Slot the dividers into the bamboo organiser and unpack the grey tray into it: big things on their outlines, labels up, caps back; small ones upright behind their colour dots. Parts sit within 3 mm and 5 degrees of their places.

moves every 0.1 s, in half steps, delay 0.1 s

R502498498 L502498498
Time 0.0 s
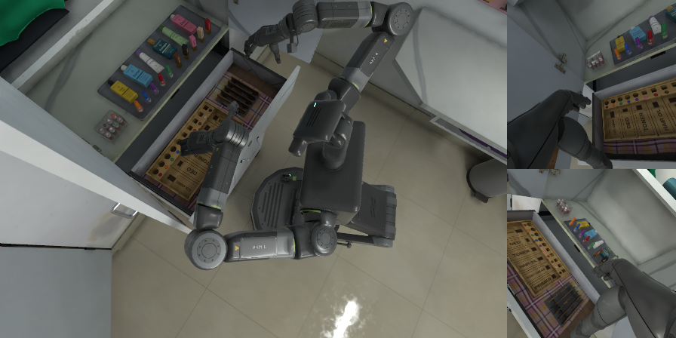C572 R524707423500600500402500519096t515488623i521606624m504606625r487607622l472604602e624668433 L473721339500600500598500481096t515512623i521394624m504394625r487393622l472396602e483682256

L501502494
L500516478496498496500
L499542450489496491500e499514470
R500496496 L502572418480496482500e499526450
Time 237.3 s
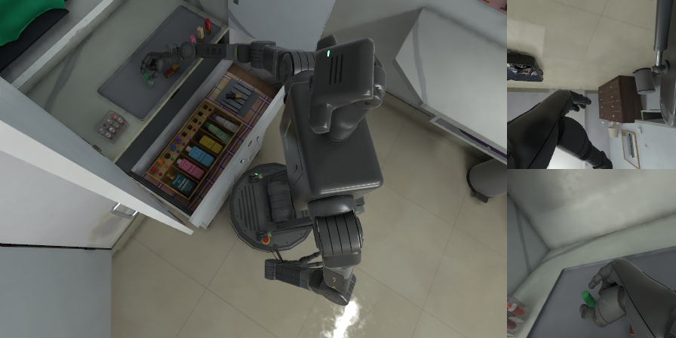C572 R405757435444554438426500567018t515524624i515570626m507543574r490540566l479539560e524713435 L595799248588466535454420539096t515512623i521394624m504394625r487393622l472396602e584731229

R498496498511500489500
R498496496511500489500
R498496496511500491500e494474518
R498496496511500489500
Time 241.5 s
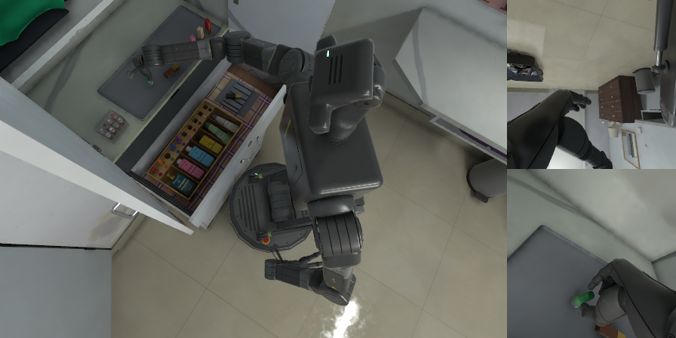C572 R404757433500600500426500567012t515528624i515565626m507543574r490540566l479539560e501704430 L595799248588466535454420539096t515512623i521394624m504394625r487393622l472396602e584731229

Rt500504500i500494500
Ri500494500
Rt500504500i501494500
Rt500504500i501495500
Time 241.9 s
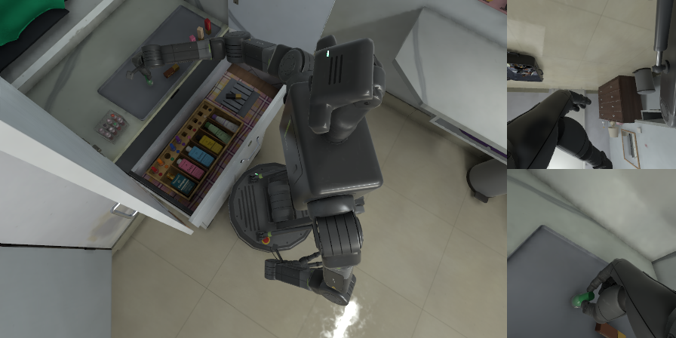C572 R404757433499600500426500567006t516531624i516560626m507543574r490540566l479539560e501704430 L595799248588466535454420539096t515512623i521394624m504394625r487393622l472396602e584731229

Rt500504499i501494498
Rt501510496i502488495m500500498r500500497l500500498
R501488494500498500500t501517494i503483493m500500497
R501468488500496500500m500500497r500500497l501500497e501486512
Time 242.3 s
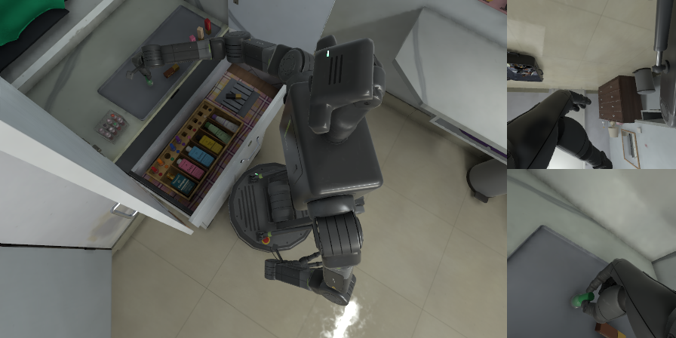C572 R404757433500600500426500567004t515531624i516557625m507544573r490540565l479539558e501704430 L595799248588466535454420539096t515512623i521394624m504394625r487393622l472396602e584731229

R506466462500488500500t502517495i502484494m500500497r500500497e507486515
R513480429500478500500m500500497r500500497l501501498
R520496405500472498500m500500497r500500497l500500498
R520498398500468500500m500500497r500500497l500500498
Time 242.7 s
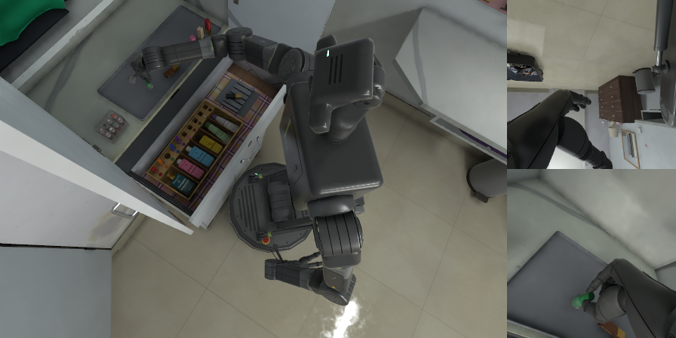C572 R407751423499600500419499558003t515532624i516557625m507544569r490540561l479540556e503702432 L595799248588466535454420539096t515512623i521394624m504394625r487393622l472396602e584731229

R520500398500468500500
R522500400500468498500m500500497r500501497l500501498
R520500398498468498500
R520502398498468500500
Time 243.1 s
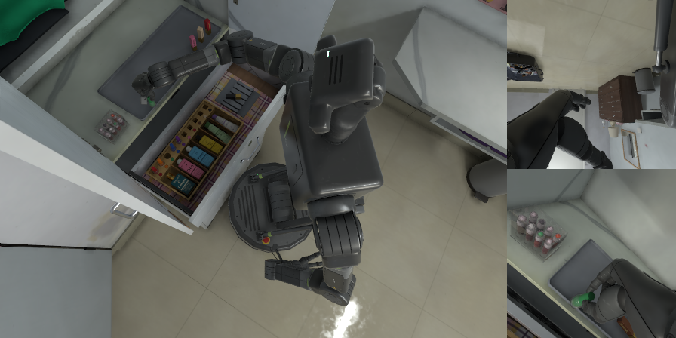C572 R412751402500600500407500537003t515532624i516557625m507544565r490541558l478540553e504705431 L595799248588466534454420539096t515512623i521394624m504394625r487393622l472396602e584731229

R520520405498470500500t503517495m500501498r500501499l500501498e496516483
R516546417500474500500e496522479
R513566427500478500500
R513574431498478500500r499501499
